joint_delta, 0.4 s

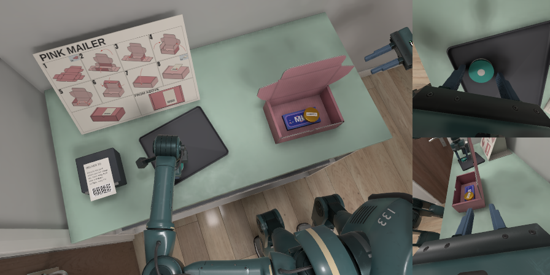R joints 73 51 -68 74 -45 77 -75, 535 -197 152, -2 86 -50, 100 1 -2, 35. L joints 67 80 -74 97 -95 84 -84, 410 467 23, 0 0 -100, 98 -18 0, 69. Torso joints 372. Base. Camera 188 422 958, 29 -7 -95, -25 -97 0

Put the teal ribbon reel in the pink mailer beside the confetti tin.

L497499499498499495513500 B500500500
